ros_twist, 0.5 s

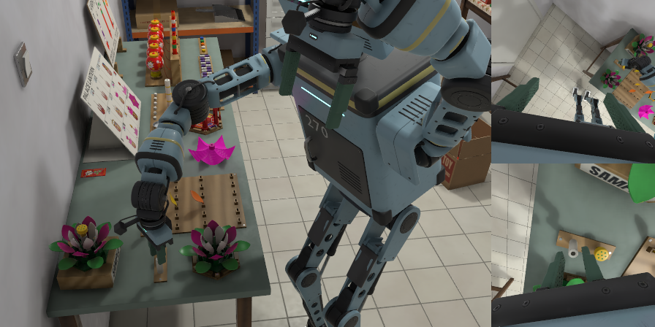R 584 -95 65, 0 0 -100, 10 -99 0, 30. L 445 318 688, 21 0 -98, 0 -100 0, 110. Base. Camera 898 867 1084, -42 -69 -59, -85 52 0

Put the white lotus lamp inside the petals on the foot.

right_twist: {linear: {x: 0.000, y: 0.001, z: -0.029}, angular: {x: 0.00, y: -0.01, z: 0.01}}
right_gripper: {position: 0.000}
left_twist: {linear: {x: 0.000, y: 0.000, z: 0.000}, angular: {x: 0.00, y: 0.00, z: 0.00}}
left_gripper: {position: 0.110}
cmd_vel: {linear: {x: 0.000, y: 0.000}, angular: {z: 0.000}}
